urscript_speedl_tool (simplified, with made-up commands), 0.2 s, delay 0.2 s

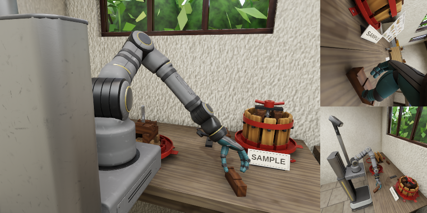R 253 389 649, 2 91 -42, 100 1 6, 43, tips 13 12 104, 20 67 105, 6 68 106. Base. Camera 444, 0 26 97, 100 0 0

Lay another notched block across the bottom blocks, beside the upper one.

speedl(in_tool([0.011, 0.001, 0.021, 0.00, 0.00, 0.00]), a=5)
rq_move(167)
set_thumb([0.000, 0.010, 0.000])
set_index([0.000, -0.015, 0.000])
set_middle([0.001, -0.019, 0.000])
set_base([0.000, 0.000, 0.00])
